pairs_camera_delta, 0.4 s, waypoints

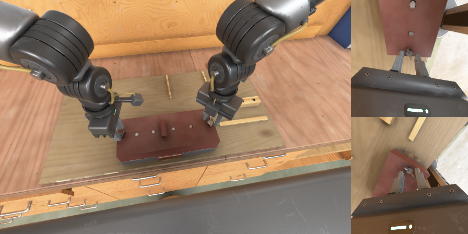R 116 7 511, 0 54 84, 81 50 -32, 29. L -175 45 485, 0 55 84, -1 84 -55, 29. Base. Head -9 57. Camera 563, 0 -55 -84

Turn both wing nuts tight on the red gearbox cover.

R: position x=+38 y=-41 z=-52 rotation rx=+0.1 ry=+0.1 rz=+0.0 grip=+49 | L: position x=-38 y=-30 z=-59 rotation rx=-0.2 ry=-0.4 rz=+0.3 grip=+43 | base forward=+0 left=+0 turn_left=+0.0
